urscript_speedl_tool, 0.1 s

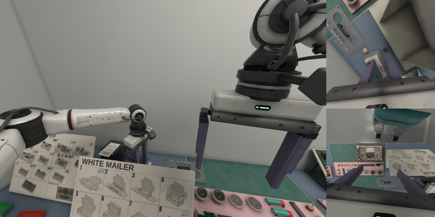R 149 211 172, 0 100 0, -95 0 30, 128. L -105 445 406, 0 100 1, -54 0 -84, 40. Base. Camera 1390, 0 38 93, 100 0 0

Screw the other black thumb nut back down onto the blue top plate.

speedl(in_tool([0.000, 0.000, 0.000, 0.00, 0.00, 0.00]), a=5) # right
rq_move(0) # right
speedl(in_tool([0.021, 0.061, 0.049, 0.00, -0.01, -1.39]), a=5) # left
rq_move(175) # left
set_base([0.000, 0.000, 0.00])
